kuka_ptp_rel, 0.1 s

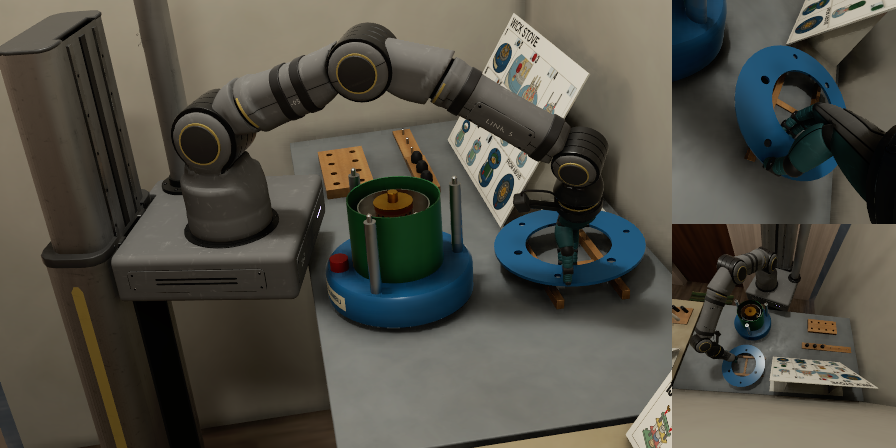R joints 10 59 3 63 21 60 -104, 572 -24 45, -2 -28 -96, 10 96 -28, 32, tips 13 14 104, 19 62 105, 5 57 105. Torso joints 565. Base. Camera 448 -1147 734, -17 87 -46, 99 14 -10

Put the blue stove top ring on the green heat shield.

PTP_REL {A1 0.16, A2 -0.20, A3 0.13, A4 -0.01, A5 0.11, A6 0.28, A7 -0.05}
GRIP(17.7)
